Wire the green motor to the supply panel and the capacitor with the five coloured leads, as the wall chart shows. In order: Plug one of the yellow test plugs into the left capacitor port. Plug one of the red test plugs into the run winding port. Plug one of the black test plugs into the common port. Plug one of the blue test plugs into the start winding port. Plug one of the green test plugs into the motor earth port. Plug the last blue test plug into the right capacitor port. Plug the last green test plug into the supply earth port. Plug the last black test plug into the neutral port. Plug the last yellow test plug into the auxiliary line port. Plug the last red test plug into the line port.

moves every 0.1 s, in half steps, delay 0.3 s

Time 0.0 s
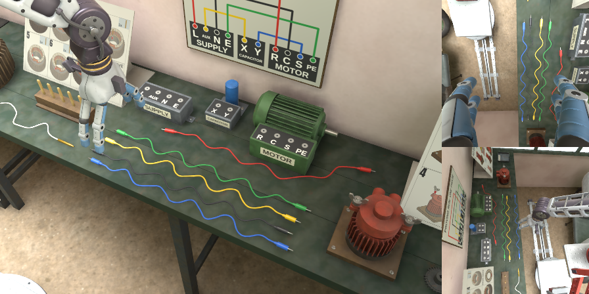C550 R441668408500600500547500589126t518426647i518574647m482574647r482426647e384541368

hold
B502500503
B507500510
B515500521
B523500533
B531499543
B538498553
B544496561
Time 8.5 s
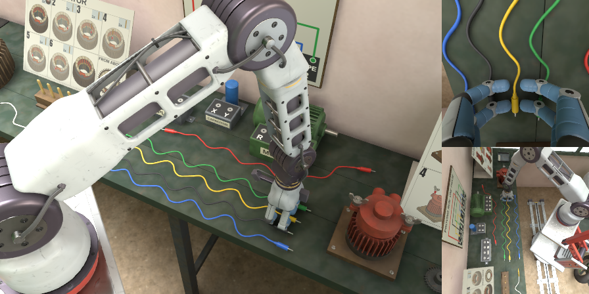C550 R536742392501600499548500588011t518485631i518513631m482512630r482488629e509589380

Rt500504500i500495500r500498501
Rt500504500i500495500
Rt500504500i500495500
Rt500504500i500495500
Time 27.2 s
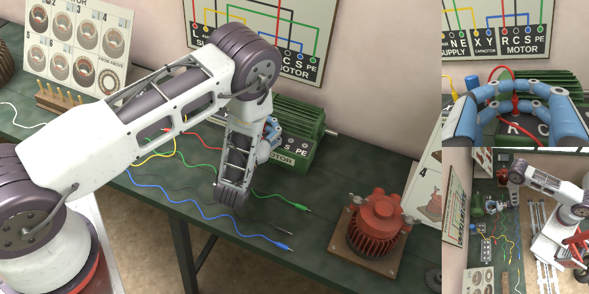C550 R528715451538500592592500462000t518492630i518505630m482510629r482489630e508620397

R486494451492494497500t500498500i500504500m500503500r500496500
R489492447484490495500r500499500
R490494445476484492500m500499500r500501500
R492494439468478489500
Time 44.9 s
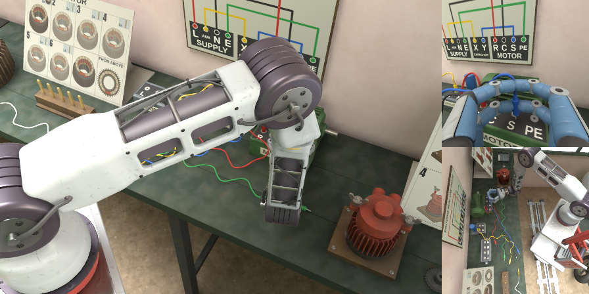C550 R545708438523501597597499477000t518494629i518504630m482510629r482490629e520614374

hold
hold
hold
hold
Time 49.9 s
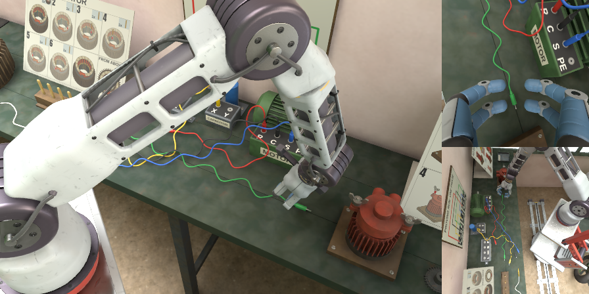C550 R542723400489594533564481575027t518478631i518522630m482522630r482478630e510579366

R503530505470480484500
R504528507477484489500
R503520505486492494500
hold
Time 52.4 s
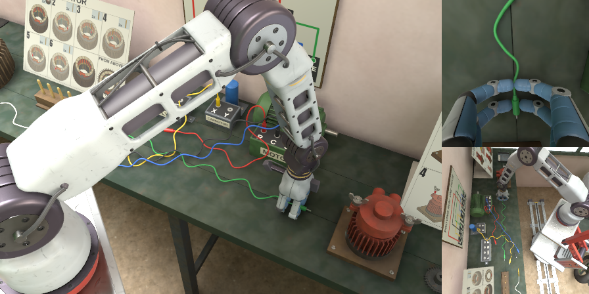C550 R543742400500600500548500588000t518491632i518506632m482514631r482487631e510593383

Rt500518487r500524482
R501488502i500475480m500476483r500524483
R501470502503502501500
R501458502512506505500
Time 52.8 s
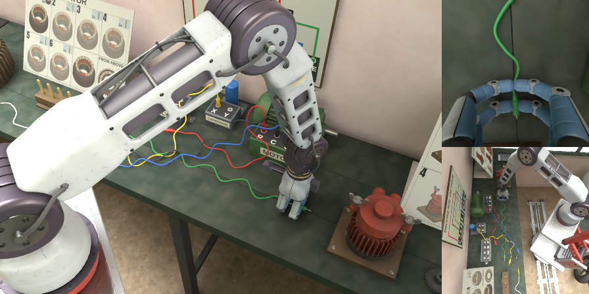C550 R543743400500600500548500588000t518493630i518505630m482510629r482490629e510594383

R501456502521514510500
R503454505530522516500
R504448509538526519500
R506444513546530520500
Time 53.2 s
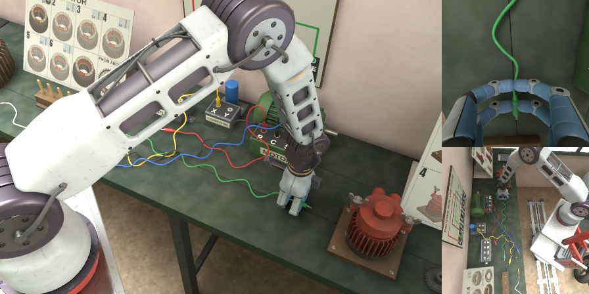C550 R543737400498600505551497586000t518493631i518505630m482510629r482490629e509588379

R507444514548532520500
R509448518552532523500
R510452520552532523500
R509458522552534523500
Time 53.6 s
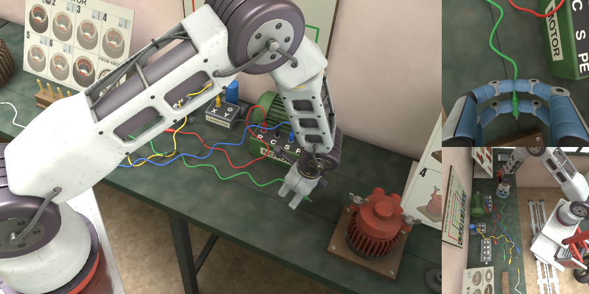C550 R544726403490594532567483572000t518493630i518505630m482510629r482490629e511582367

R509462522552534523500i500474479
R509468522552534523500
R508472525552534523500
R509478527552534523500
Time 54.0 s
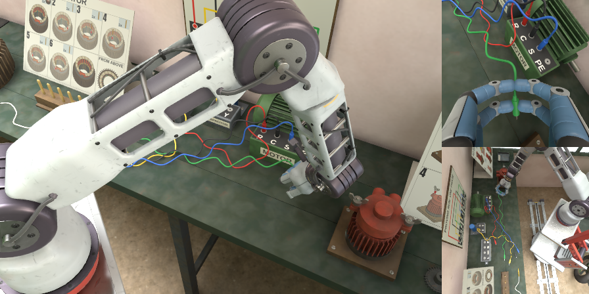C550 R545716408488575565584473546000t518494630i518505630m482510629r482490629e515584358

R509482527552534523500
R509486527552534523500
R507490528552532523500
R507496528548530520500r500524483
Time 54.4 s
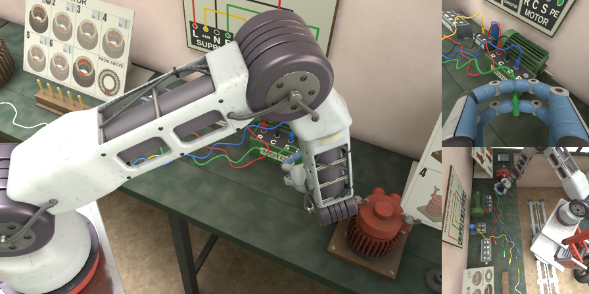C550 R548710414497546589596476515000t518494630i518504630m482510629r482490629e520593354

R505498527543528519500
R503500528535524516500
R505502531529518512500
R508506547517510507500
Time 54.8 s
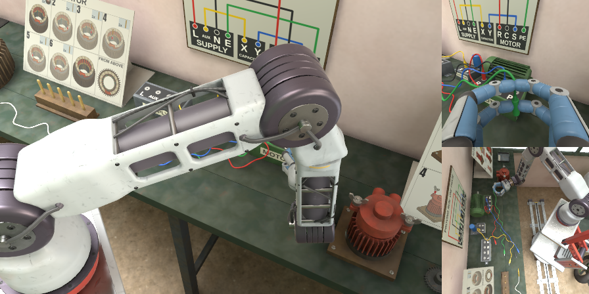C550 R551707420514515598599490488000t518494630i518504630m482510629r482490629e524606357

R511510562
R512510563
R511510553
R507506532
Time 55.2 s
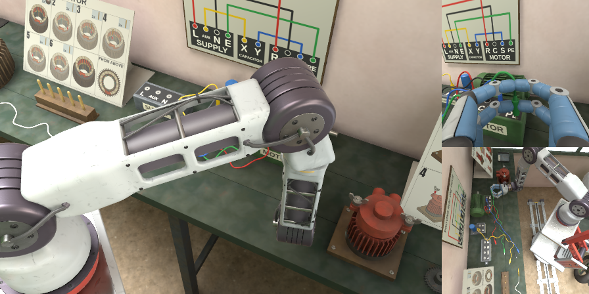C550 R552707428524501597597500476000t518494629i518504630m482510629r482490629e523614365

hold
R501502502
hold
hold
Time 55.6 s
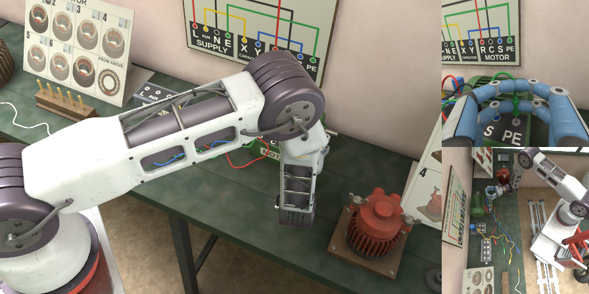C550 R554709437524500597597500476000t518494629i518504630m482510629r482490629e521616371

hold
hold
hold
R498504501
R498508501
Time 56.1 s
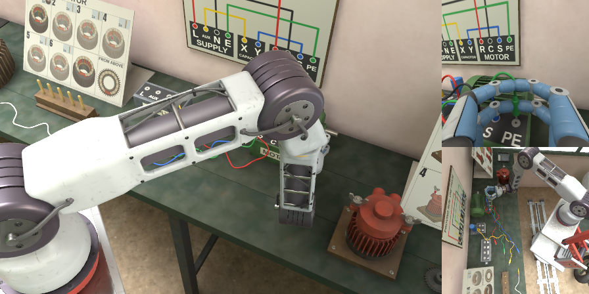C550 R554709437524501597597500476000t518494629i518504630m482510629r482490629e521616371

R498514501
R498518501
R500520500
R500520500
R500524500
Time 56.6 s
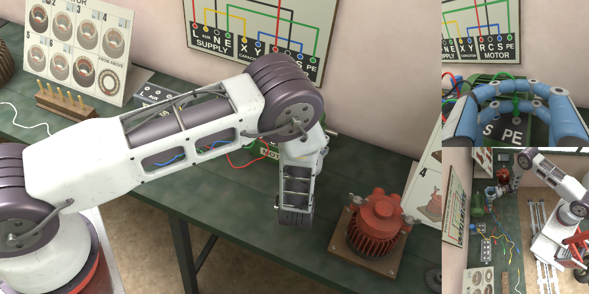C550 R554712437524501597597500476000t518494629i518504630m482510629r482490629e522619371

R500524500
hold
hold
hold
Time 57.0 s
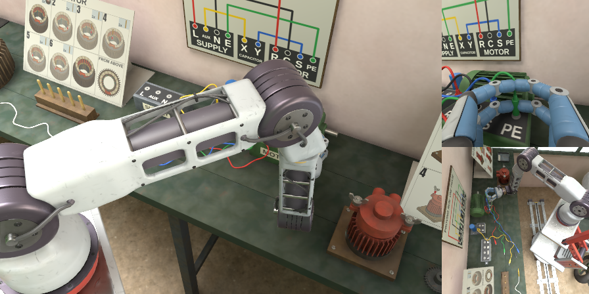C550 R554715437524500597597500476000t518494629i518504630m482510629r482490629e522622371

hold
hold
hold
hold
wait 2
